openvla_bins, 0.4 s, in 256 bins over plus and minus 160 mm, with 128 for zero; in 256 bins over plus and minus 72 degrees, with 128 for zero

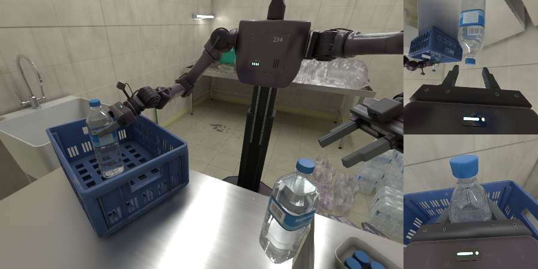R -356 -19 671, -74 58 -35, -63 -40 67, 74. L 262 30 380, -83 53 18, 13 50 -86, 56. Camera 533, 1 -87 -50

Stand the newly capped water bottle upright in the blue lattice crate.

128 130 128 128 128 128 255 118 135 131 128 128 128 129
